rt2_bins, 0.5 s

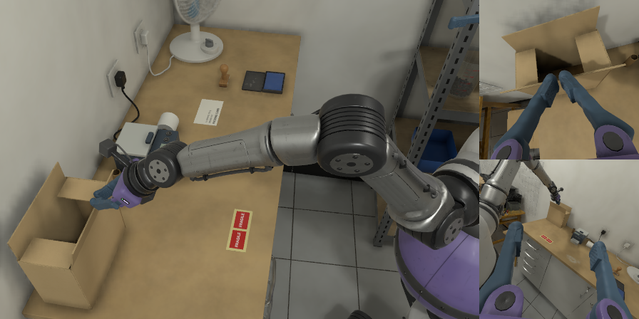R 282 -115 428, 18 98 -7, 98 -18 4, 100. L 467 752 260, 54 54 -64, 71 -70 1, 3. Camera -149 852 965, 56 -40 -72, -58 -81 1

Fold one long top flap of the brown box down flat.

0 128 128 128 128 128 128 0 127 127 118 130 126 128 238
